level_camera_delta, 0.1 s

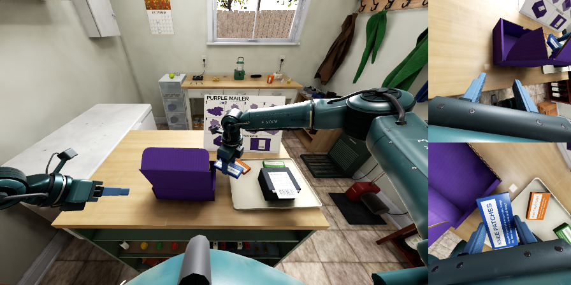R 59 433 388, 0 100 0, 55 0 84, 54. L -289 382 242, 44 77 46, 90 -36 -27, 55. Base. Camera 539, 0 63 78, 100 0 0

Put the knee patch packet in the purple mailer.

R455482524501465500489 L500500500 B500500500
